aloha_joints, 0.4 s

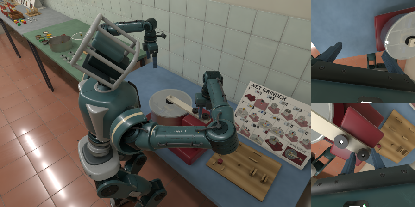R joints 119 49 -105 111 111 -90 -2, 410 -201 264, 0 1 -100, 88 -48 -1, 41. L joints 134 57 -105 112 121 -103 45, 363 248 355, -1 1 -100, -18 -98 0, 110. Torso joints 325. Base. Camera -117 -727 952, 34 68 -65, 88 -48 -4
[2.347, 0.986, -1.825, 1.951, 2.116, -1.798, 0.790, 1.00, 2.082, 0.860, -1.832, 1.938, 1.931, -1.576, -0.030, 0.38, 0.325, 0.000, 0.000, 0.000]

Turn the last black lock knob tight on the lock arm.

[2.346, 0.987, -1.825, 1.953, 2.114, -1.796, 0.790, 1.00, 2.008, 0.869, -1.744, 1.940, 1.893, -1.622, -0.908, 0.38, 0.326, 0.000, 0.000, 0.000]
